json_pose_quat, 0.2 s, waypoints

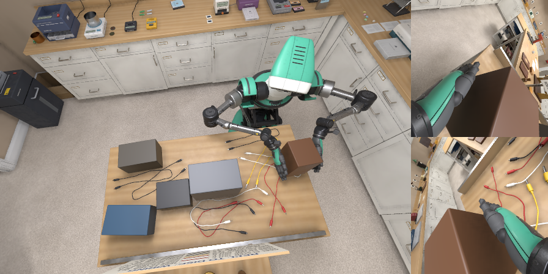R 601 -46 129, 30 92 -26, 75 -39 -53, 29, tips 56 103 74, 26 141 101, 5 153 102, -17 145 97, -40 123 85. L 586 22 123, 41 -87 -27, -68 -49 55, 30, tips 55 -104 74, 27 -144 97, 4 -153 102, -18 -145 97, -39 -122 86. Base. Camera 848 -499 1110, -43 0 -90, 10 99 -5
{"right": {"position": [0.601, -0.046, 0.129], "rotation": [0.483, -0.749, -0.265, -0.368], "gripper": 0.029, "thumb": [0.056, 0.103, 0.074], "index": [0.026, 0.141, 0.101], "middle": [0.005, 0.153, 0.102], "ring": [-0.017, 0.145, 0.097], "little": [-0.040, 0.123, 0.085]}, "left": {"position": [0.586, 0.022, 0.123], "rotation": [0.463, 0.769, -0.206, 0.391], "gripper": 0.030, "thumb": [0.055, -0.104, 0.074], "index": [0.027, -0.144, 0.097], "middle": [0.004, -0.153, 0.102], "ring": [-0.018, -0.145, 0.097], "little": [-0.039, -0.122, 0.086]}, "base": [0.000, 0.000, 0.000]}

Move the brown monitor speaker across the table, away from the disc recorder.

{"right": {"position": [0.579, -0.045, 0.128], "rotation": [0.484, -0.749, -0.267, -0.366], "gripper": 0.027, "index": [0.026, 0.142, 0.099]}, "left": {"position": [0.564, 0.019, 0.122], "rotation": [0.464, 0.769, -0.208, 0.388], "index": [0.027, -0.143, 0.096], "middle": [0.005, -0.154, 0.102], "ring": [-0.018, -0.144, 0.098], "little": [-0.040, -0.123, 0.085]}}
